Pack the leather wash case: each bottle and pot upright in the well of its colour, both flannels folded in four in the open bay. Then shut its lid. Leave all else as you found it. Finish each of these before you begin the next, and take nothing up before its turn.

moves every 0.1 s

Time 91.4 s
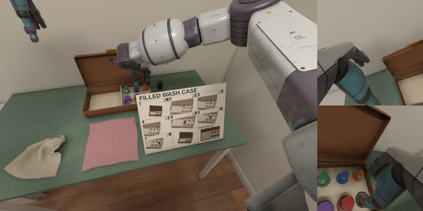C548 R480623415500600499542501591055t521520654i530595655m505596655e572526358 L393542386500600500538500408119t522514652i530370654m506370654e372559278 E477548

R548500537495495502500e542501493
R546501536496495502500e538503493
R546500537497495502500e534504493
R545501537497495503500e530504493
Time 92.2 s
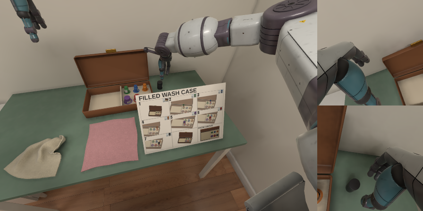C548 R513630440496599487530513595055t521520654i530595655m505596655e593531354 L393543386500600500538500408119t522514652i530370654m506370654e372559278 E477548

R499516500
R499506499
hold
hold
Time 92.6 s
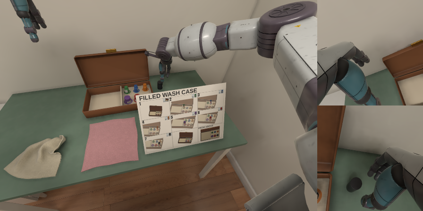C548 R513634440496599488530513595055t521520654i530595655m505596655e593533354 L393543386500600499538500408119t522514652i530370654m506370654e372559278 E477548

hold
R492506503
R484512506
R480519507
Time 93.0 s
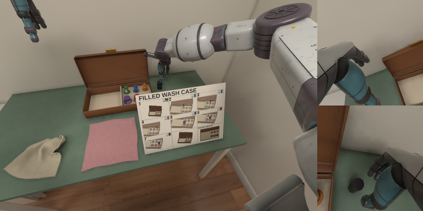C548 R510636441496599488530513595055t521520654i530595655m505596655e589535355 L393542386500600499538500408119t522514652i530370654m506370654e372559278 E477548

R483523506
R489525503e483512504
R496522501
R500512500
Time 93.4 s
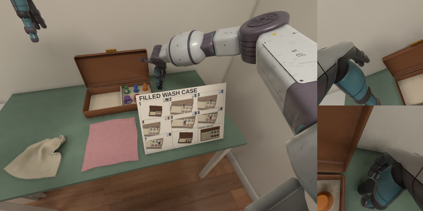C548 R506644442496599488530513595055t521520654i530595655m505596655e583539357 L393543386500600499538500408119t522514652i530370654m506370654e372559278 E477548

R501505500
hold
hold
hold
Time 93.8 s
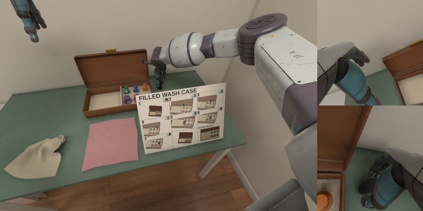C548 R506646443496599488530513595055t521520654i530595655m505596655e582540357 L393542386500600500538500408119t522514652i530370654m506370654e372559278 E477548

Rt500505500i500496500m500496500
Rt500509500i500493500m500492500
Rt500511500i500490500m500490500
Rt500511500i500490500m500489500
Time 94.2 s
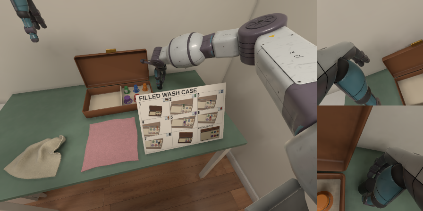C548 R506647443496599488530512595039t521528654i530588655m505588655e583540357 L393543386500600499538500408119t522514652i530370654m506370654e372559278 E477548

Rt500505500i500495500m500494500
Rt500499500i500499500
Rt501508498i500495499m501498499
Rt501516496i499491498m501495498
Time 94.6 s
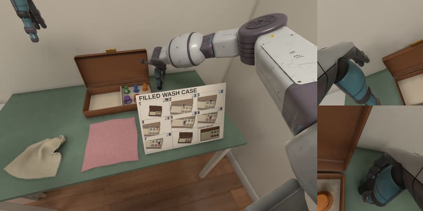C548 R506646443496599488530512595032t521532654i530584655m506584655e583540357 L393543386500600499538500408119t522514652i530370654m506370654e372559278 E477548

Rt502521494i499488496m501494497
Rm500493497
Ri500486497m500492498
Ri500486497m500492498
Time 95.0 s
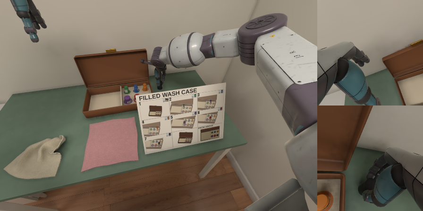C548 R506647443496599488530512595030t522533653i530584655m505584655e583540357 L393543386500600499538500408119t522514652i530370654m506370654e372559278 E477548

hold
hold
R500489500
R500477500
R499461500e508479498
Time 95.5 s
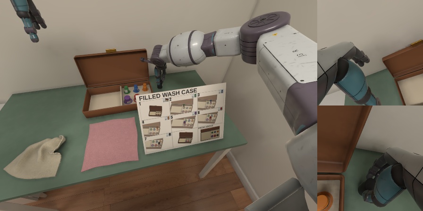C548 R506644442496599488530512595030t522533653i530584655m505583655e584538356 L393543386500600499538500408119t522514652i530370654m506370654e372559278 E477548

R498454497e509474497
R493454489500496500500e510474497
R487464479500491499500
R480479469500486500500
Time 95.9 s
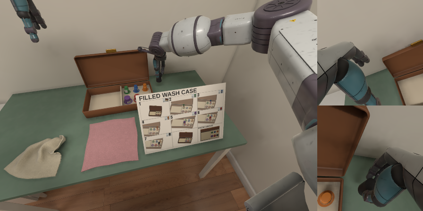C548 R503626439497599489525512596030t522533653i530584655m505583655e588529355 L393543386500600499538500408119t522514652i530370654m506370654e372559278 E477548

R475491463500483500500
R474499458501481500500e509495497
R473499458501481500500e508494497
R473500458501481500500e505495498
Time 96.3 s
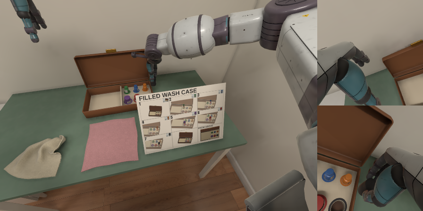C548 R493623423500600491500509600029t522533653i530583655m505583655e592526354 L393543386500600499538500408119t522514652i530370654m506370654e372559278 E477548

R475505460500481500500e501500500
R479514468500485500500e499505501
R485524477500490501500e496511502
R492529487e496513502
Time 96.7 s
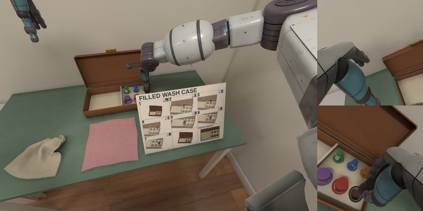C548 R484628410502600492479509597029t522533653i530583655m505583655e592528354 L393543386500600499538500408119t522514652i530370654m506370654e372559279 E477548

R497525496
R500516499
hold
hold
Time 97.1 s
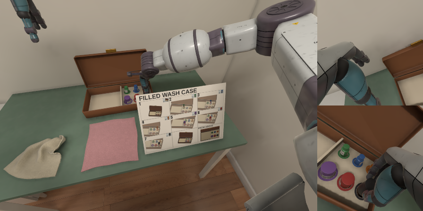C548 R484635408502600492478509597029t522533653i530583655m505583655e591531354 L393543386500600499538500408119t522514652i530370654m506370654e372559278 E477548

hold
hold
R500501501
R501503501
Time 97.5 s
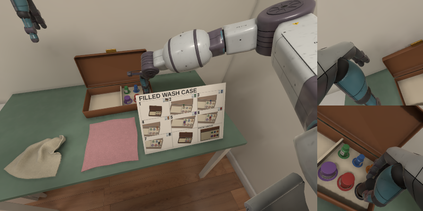C548 R484635408502600492478509597029t522533653i530583655m505583655e591532355 L393543386500600499538500408119t522514652i530370654m506370654e372559278 E477548

R501505501
R502506501
R502505501
R502505500
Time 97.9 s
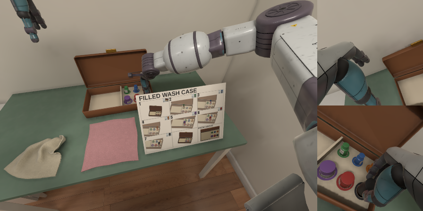C548 R484637409502600491478509597029t522533653i530583655m505583655e591533355 L393543386500600499538500408119t522514652i530370654m506370654e372559278 E477548

R501505500
R500506500
R499505500t500518495
R500505500
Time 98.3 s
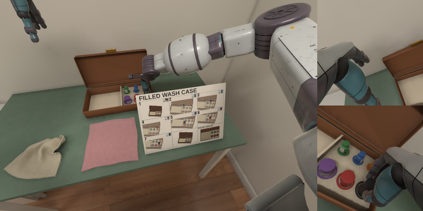C548 R484640409502600491478509597029t521533653i530583655m505583655e591534355 L393543386500600499538500408119t522514652i530370654m506370654e372559278 E477548

R500505500
R500506500
R500506500t502519496m501491497
R500506500e497500501
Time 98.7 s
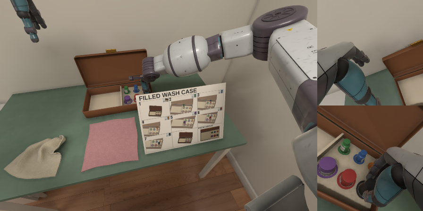C548 R484642409502600491478509597030t521533653i530583655m505583655e590536355 L393543386500600499538500408119t522514652i530370654m506370654e372559278 E477548

R500505500
R500505500
R501506500
R500506500
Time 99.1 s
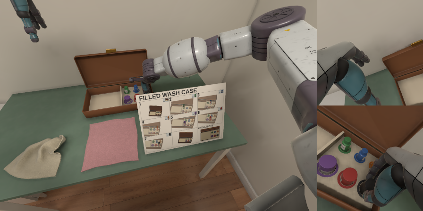C548 R485644409502600491478509597030t521533653i530583655m506583655e589536355 L393543386500600499538500408119t522514652i530370654m506370654e372559278 E477548

R500505500
R500505500
R500500500
hold
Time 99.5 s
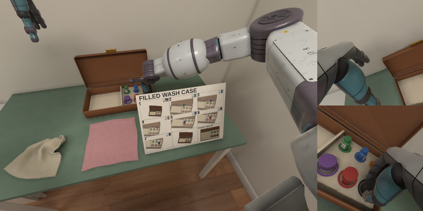C548 R484645409502600491478509597030t521533653i530583655m506583655e589537355 L393542386500600500538500408119t522514652i530370654m506370654e372559279 E477548

hold
hold
hold
hold
Rt502517496i499489497m500493497
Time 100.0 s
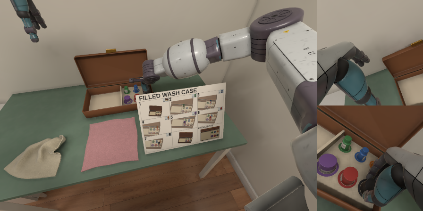C548 R484645409502600491478509597030t521533654i530583655m506583655e589537355 L393543386500600499538500408119t522514652i530370654m506370654e372559278 E477548

Rt501507499i500496499m500497499
Rt500499500i500501500m500501500
hold
Rm500501500
Rt500499500i500501500m500501500
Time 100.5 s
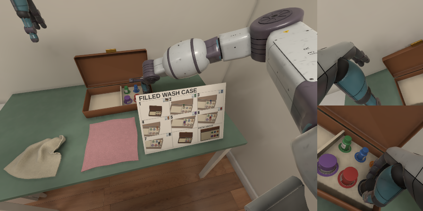C548 R484645409502600491478509597034t521531654i530585655m505585655e589537355 L393543386500600499538500408119t522514652i530370654m506370654e372559278 E477548

Rt500498500i500502500m500502500
Rt500494500i500506500m500506500
Rt500492500i500508500m500508500
hold
Rm500503499
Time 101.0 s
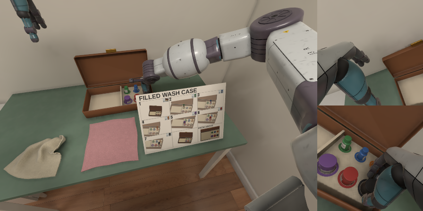C548 R484645409502600491478509597049t521523654i531593655m505593655e589537355 L393543386500600499538500408119t522514652i530370654m506370654e372559278 E477548

hold
Rt501500500i499500500
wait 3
E505501
E525501
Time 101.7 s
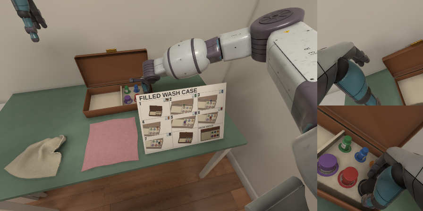C548 R486645409501600491479509597050t521522654i530593655m505594654e590537354 L394543387500600499538500407119t522514652i530370654m506370654e372559279 E477548

E558502
E594502
E620503
E631503
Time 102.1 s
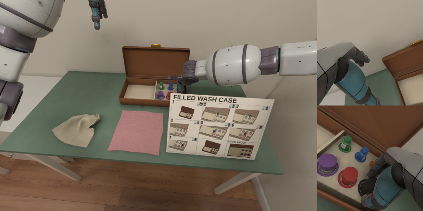C549 R550645404498600492515509599050t521522654i530593655m505594654e628537316 L456542416500600500502500400119t522514652i530370654m506370654e398559323 E498549

E623503
E597503
E561502
hold
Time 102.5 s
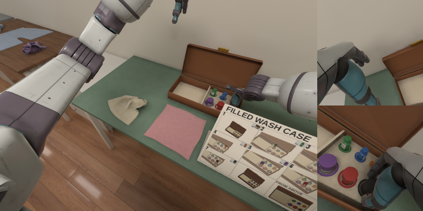C549 R612645373495600493551509585050t521522654i530593655m505594654e651536262 L530542420499600500464500407119t522514652i530370654m506370654e441559356 E521549

hold
hold
hold
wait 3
Li499500500m500510500
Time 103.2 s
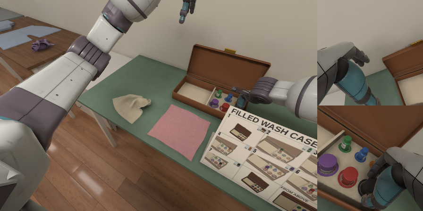C549 R615645370495600493553509584050t521522654i530593655m505594654e651536258 L534542419499600500462500408119t522514652i530370654m506370654e444559358 E522549

Li496500500m500537493
Li493500499m501564468
Li493500499m502559450
Lm503533450
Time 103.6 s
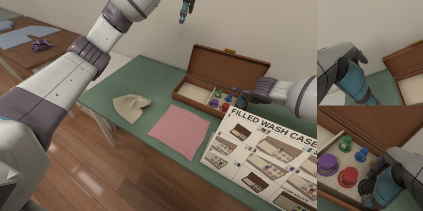C549 R615645370495600493553509584050t521522654i530593655m505594654e651536258 L534542419499600500462500408088t522514652i522371653m508441613e444559358 E522549

hold
hold
Lm500500497
hold
R500499500
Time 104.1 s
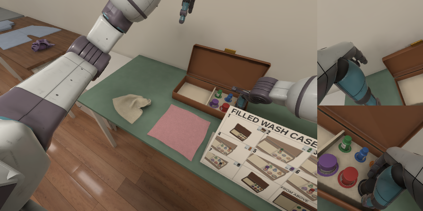C549 R615645370495600493553509584050t521522654i530593655m505594654e651536258 L534542419499600500462500408085t522514652i521371653m508445593e444559358 E522549

R500492500
R500482500
R500468500
R500459499e503478493
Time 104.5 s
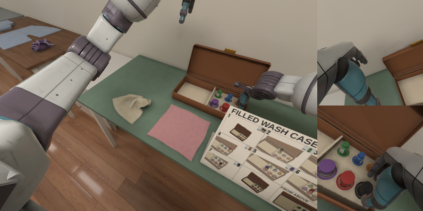C549 R615636370495600493553508584050t521522654i530593655m505594654e652534256 L534542419499600500462500408085t522514652i521371653m508445593e444559358 E522549

R499455499e503474492
R499456500e502476493
R499464500e501481494
R501473501e501488495
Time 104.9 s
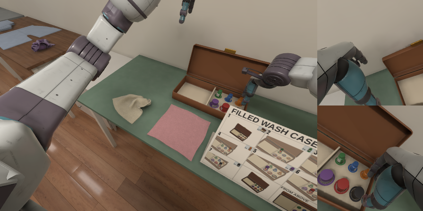C549 R615620370495600493553508584050t521522654i530593655m505594654e653524253 L534542419499600500462500408085t522514652i521371653m508445593e444559358 E522549

R501486500e500493498
Re500498500
R499499501
hold
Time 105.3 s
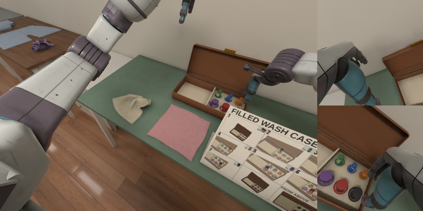C549 R615617370495600493553509584050t521522654i530593655m505594654e653522252 L534542419499600500462500408085t522514652i521371653m508445593e444559358 E522549

hold
hold
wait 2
Rt500496501i499505501m500494498
Rt500485502i497517502m501476485
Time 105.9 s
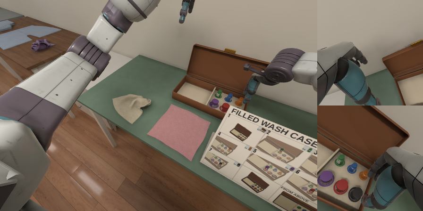C549 R615617370495600493553509584051t521521654i529595655m505592654e653522253 L534542419499600500462500408085t522514652i521371653m508445593e444559358 E522549

Rt500474500i494526500m502467465
Rt501472498i494525498m503471448
Rt500479497i495518496m502485462
Rm501498481
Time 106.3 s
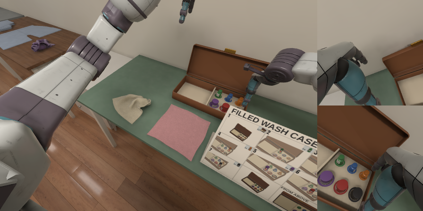C549 R615617370495600493553509584079t522491653i522625654m508555602e653522253 L534542419499600500462500408085t522514652i521371653m508445593e444559358 E522549

Rm500500491
hold
Rt500499500m500499497
hold
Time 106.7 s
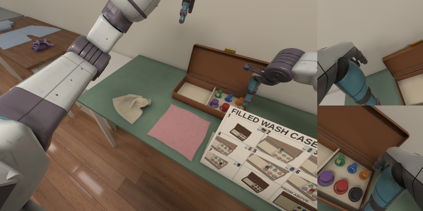C549 R615617370495600493553509584085t521486652i521629653m508555593e653522253 L534542419499600500462500408085t522514652i521371653m508445593e444559358 E522549

hold
hold
hold
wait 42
R491501499500499500500t500501500i500499500 L496509493500501500500t500499500i500508502
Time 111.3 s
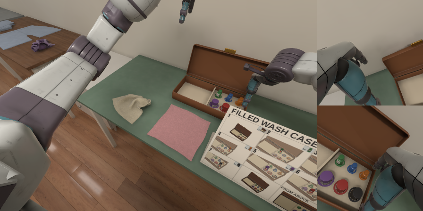C549 R615617370495600493553509584085t521486652i521629653m508554593e653522253 L534542419499600500462500408085t522514652i521371653m508445593e444559358 E522549

R479502498500498500500t500505501i500496501 L492518486500503500500t500495501i500512502
R464504497501497499500t500508501i500493501 L485531478500505500500t500493501i500513501
R455504497502496499500t500509501i500491501e491500516 L481537472500506499500t500491501i500511500
R449505497502496499500t500510501i500490501e489499519 L479543468500507499500t500490500i500510500
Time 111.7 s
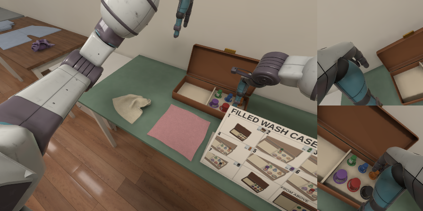C549 R600619369496600495549507587070t522496653i521619654m508554593e651523256 L529555409500600501455501411067t522504653i521388654m508445593e434569354 E522549

R449504496501496499500t500510500i500490500e486500523 L479544467500508499500t500489500i500510500
R449505496501496499500t500511500i500490500e486503523 L479545466500508500500t500489500i500506500
R450506495501496499500t500511500i500490500e485505524 L480546466500507500500t500490500i500505500
R451505494502496500500t500510500i500494500e485503522 L480544467500507500500t500490500i500504500
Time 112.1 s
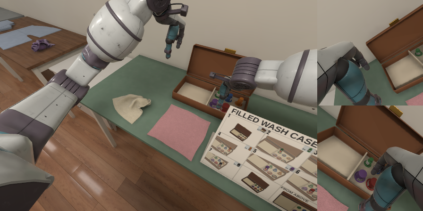C549 R582620368498600496545504589053t522508653i521608655m508554593e646524265 L521570398501600502447502415051t522492653i522396654m508445593e418583346 E522549

R453507490501496500500t500503500i500495500e486504520 L480545467499507499500t500492500i501510500m500500498
R457507483501496499500t500502500i500496500e488504516 L479544467499508499500t499500500i500501500m500501500
R460510475501496499500t500499500i500498500e492507512 L479545466499508500500t500499500
R465511466502496499500t500507500i500493500m500500498e497507506 L480544466500507500500t500499500m500500501
